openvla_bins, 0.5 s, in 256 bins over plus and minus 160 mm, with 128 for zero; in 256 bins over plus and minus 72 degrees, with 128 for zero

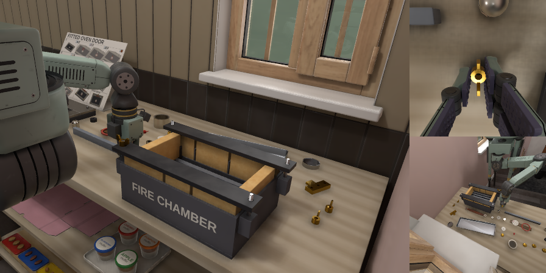R -215 80 872, -6 91 41, 81 28 -51, 15. Base. Camera 463, 6 -91 -41

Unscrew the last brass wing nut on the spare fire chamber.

128 126 127 128 128 128 58 128 128 128
